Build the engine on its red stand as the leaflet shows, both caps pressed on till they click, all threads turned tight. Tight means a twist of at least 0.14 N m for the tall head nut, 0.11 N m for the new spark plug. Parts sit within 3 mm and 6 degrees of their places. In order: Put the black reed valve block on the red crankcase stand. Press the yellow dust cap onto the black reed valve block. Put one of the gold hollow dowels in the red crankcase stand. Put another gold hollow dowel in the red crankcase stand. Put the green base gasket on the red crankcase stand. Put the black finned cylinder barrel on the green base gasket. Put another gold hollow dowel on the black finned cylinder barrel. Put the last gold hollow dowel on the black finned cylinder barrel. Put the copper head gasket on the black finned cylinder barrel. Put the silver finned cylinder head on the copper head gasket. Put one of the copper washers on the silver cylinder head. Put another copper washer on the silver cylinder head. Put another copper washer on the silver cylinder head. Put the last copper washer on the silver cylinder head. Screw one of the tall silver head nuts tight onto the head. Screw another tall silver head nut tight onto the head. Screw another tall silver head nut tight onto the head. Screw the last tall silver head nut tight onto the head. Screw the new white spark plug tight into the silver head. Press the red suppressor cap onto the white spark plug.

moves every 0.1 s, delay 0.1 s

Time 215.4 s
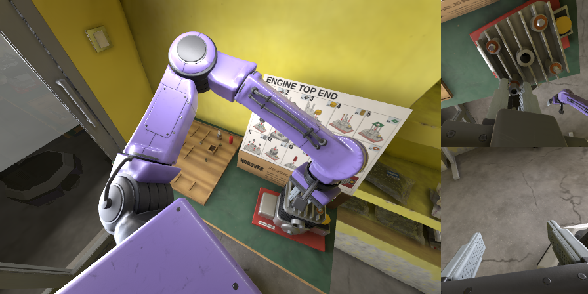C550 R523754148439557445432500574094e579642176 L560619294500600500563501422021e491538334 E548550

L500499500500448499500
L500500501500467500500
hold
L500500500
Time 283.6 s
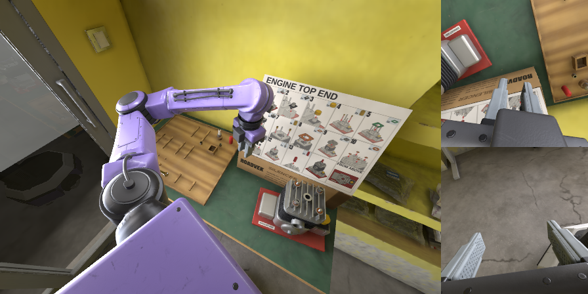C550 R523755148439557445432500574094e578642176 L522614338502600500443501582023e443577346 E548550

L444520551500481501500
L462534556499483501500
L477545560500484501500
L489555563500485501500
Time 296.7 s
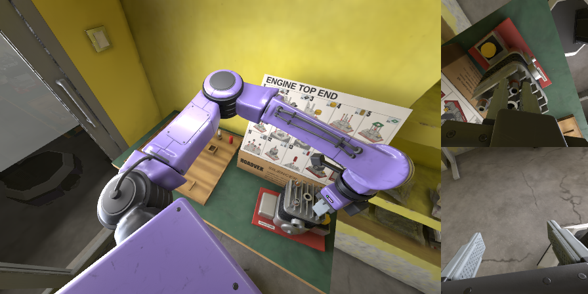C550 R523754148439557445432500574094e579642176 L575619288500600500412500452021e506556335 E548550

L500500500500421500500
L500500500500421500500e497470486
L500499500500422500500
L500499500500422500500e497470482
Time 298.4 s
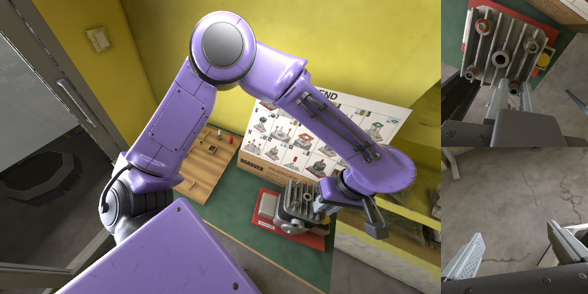C550 R523755148439557445432500574094e578642176 L575619288500600500598500481021e505528316 E548550

hold
L500500500500500500500
L500500500500506500500
L500500500500517500500
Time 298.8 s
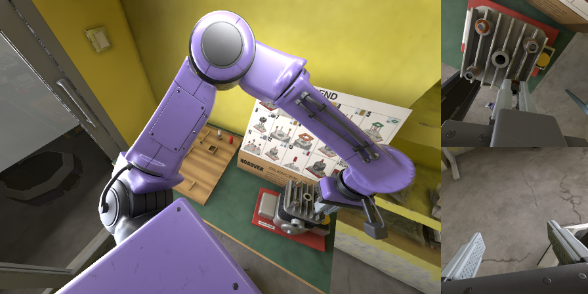C550 R523755148439557445432500574094e578642176 L575619288500600500598500480012e505528316 E548550

L500500500500534500500e500514516
L500500500500552500500
L499500500500565500500e500527526
L499500500500572500500
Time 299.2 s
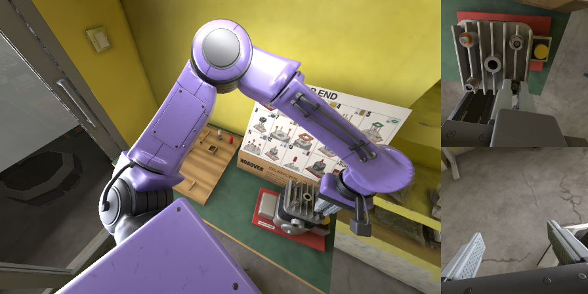C550 R523755148439557445432500574094e578642176 L575619288500600500583500444012e505532320 E548550

L499500500500574500500e501532524
L499500500500575500500
L499500500500575500500e502533520
L499500500500575500500
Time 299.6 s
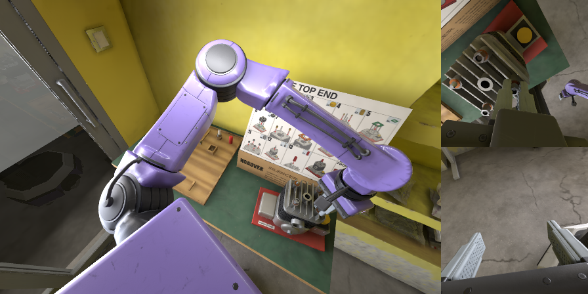C550 R523754148439557445432500574094e579642176 L575619288500600500516500401012e504541328 E548550

L499500501500575500500e503532516
L499500501500576500500
L499500501501576500500e503532512
L499500501501576500500
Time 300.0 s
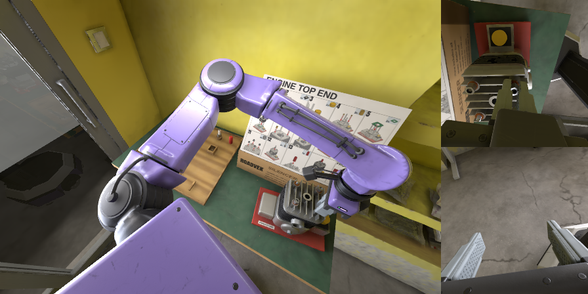C550 R523755149439557445432500574094e578642177 L575619288500600500437500422012e505551333 E548550

L499500501501575500500e502532509
L499500501500575500500
L500500501500575500500e503533506
L500500501500576500500
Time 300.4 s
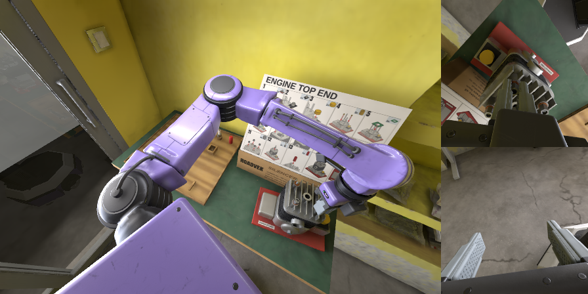C550 R523755149439557445432500574094e578642177 L575619288500600500400500495012e506561336 E548550

L500500502500576500500e503532503
L500500502500576500500
L500500501500575499500e504531500
L500500501500575499500
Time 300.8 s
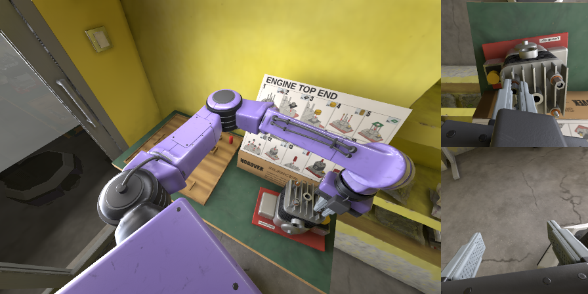C550 R523755149439557445432500574094e579642177 L575619288500600500430500571012e507570337 E548550

L500500501500575499500e504531497
L501500501500576499500
L501500501500569499500e505530494
L501500501500558499500
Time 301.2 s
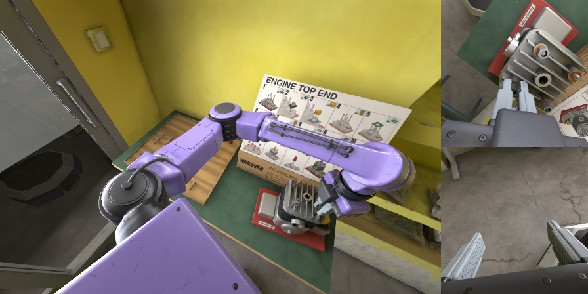C550 R523755149439557445432500574094e579642177 L575619288500600500506500600012e508580337 E548550

L501500501500541499500
L501500501500524500500
L501500500500511500510
L501500500500503500509
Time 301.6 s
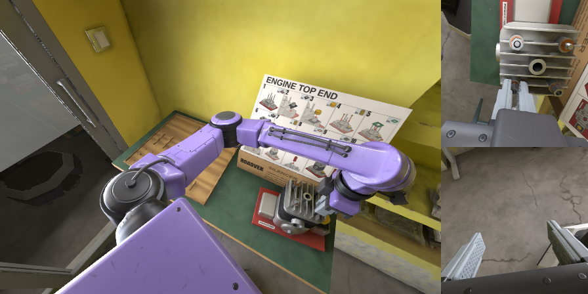C550 R523755149439557445432500574094e579642177 L575619288500600500549500587012e509586335 E548550

hold
L499500499
L499500499500493500500
L499500500500482500500e498496502
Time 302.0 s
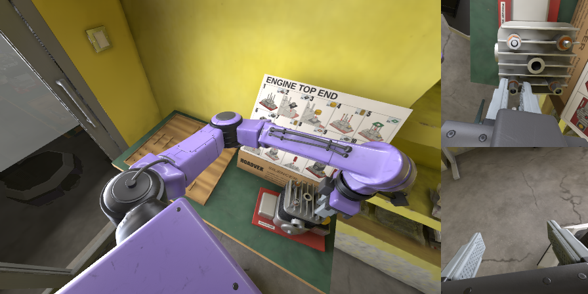C550 R523754148439557445432500574094e579642176 L575619288500600500550500587021e509586335 E548550

L500500500500464500500
L500500500500446500500e498479504
L500500500500433500500
L500499500500425500500e497471504
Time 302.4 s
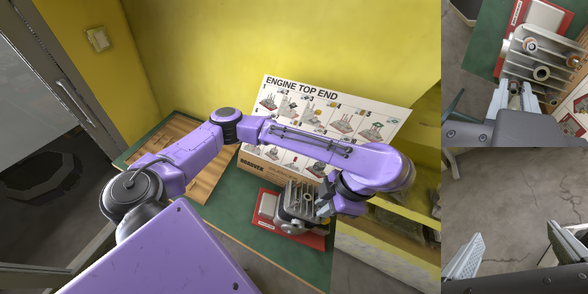C550 R523754148439557445432500574094e578642176 L575619288500600500511500599021e509583336 E548550

L500499500500423500500
L500499500500422500500e497471501
L500500500500422500500
L500500500500421500500e496469499
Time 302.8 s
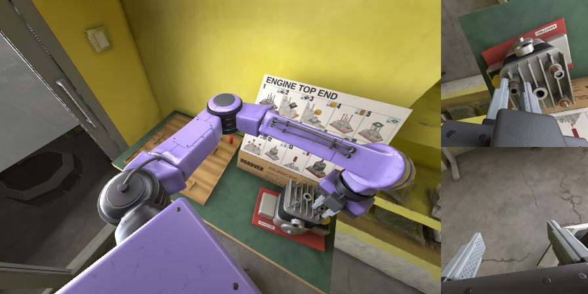C550 R523755148439557445432500574094e579642176 L575619288500600500433500574021e508573337 E548550

L500499500500421500500e496469498
L500499500500421500500
L500499500500422500500e497470495
L500500501500422500500
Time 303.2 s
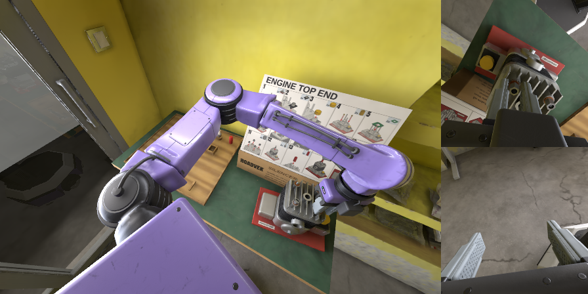C550 R523755148439557445432500574094e578642176 L575620288500600500400500496021e507563336 E548550

L500500500500422500500e497470492
L500500500500421500500
L500499500500421500500e497470488
L500499500500421500500
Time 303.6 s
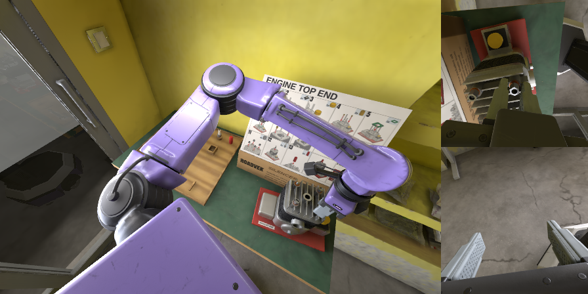C550 R523755148439557445432500574094e578642176 L575620288500600500439500421021e506553333 E548550

L500499501500422500500e497471485
L500499500500422500500
L500500500499422500500e498470482
L499500500500421500500e498470479
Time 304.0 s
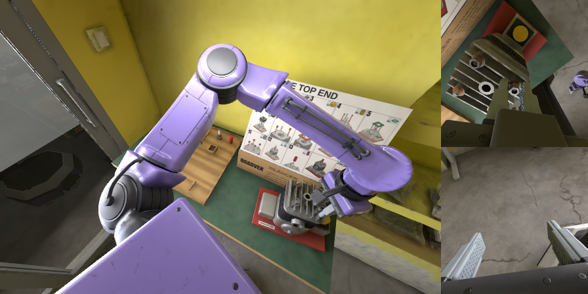C550 R523754148439557445432500574094e579642176 L575619288500600500521500402021e505542328 E548550

L499500500500421500500
L500500500500422500500e499470473
L500499500500428499500
L500499501500440499500e499479477
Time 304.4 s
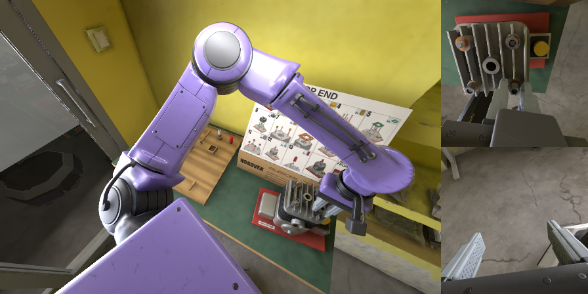C550 R523755148439557445432500574094e579642176 L575620288500600500589500454021e505533321 E548550

L500499501500457500500
L500500501500476500500
hold
L500500500500497500500
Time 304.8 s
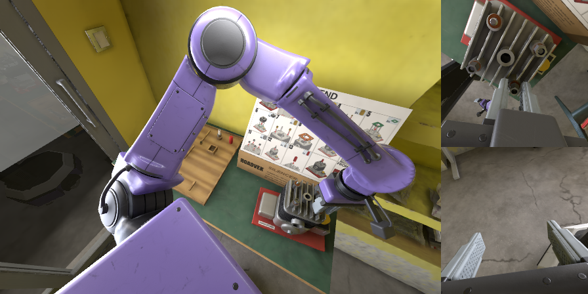C550 R523754148439557445432500574094e579642176 L575619288500600500600500499021e505527314 E548550

hold
hold
L500500500500500500479
hold
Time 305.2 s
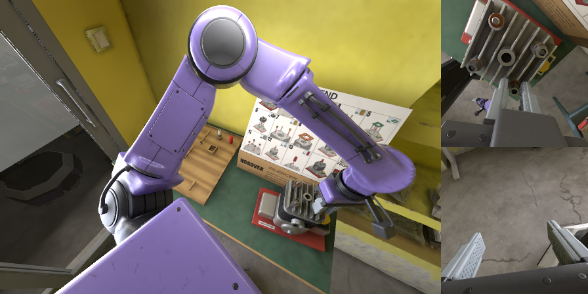C550 R523754148439557445432500574094e579642176 L575619288500600500600500500021e505527314 E548550

hold
L500500500
L500500500500502500500
L500500500500512500500
L500500500500526500500
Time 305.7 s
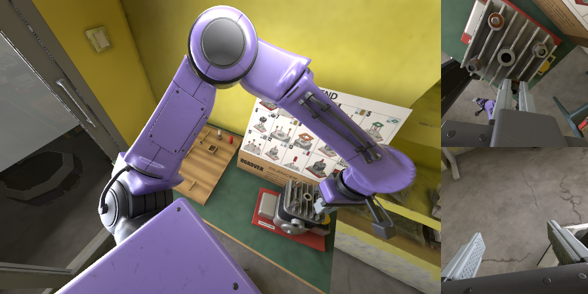C550 R523754148439557445432500574094e579642176 L575619288500600500600500499012e505527314 E548550

L500500500500545500500e499517521
L500500500500561500500
L500500500500571500500e500529530
L499500500500576500500
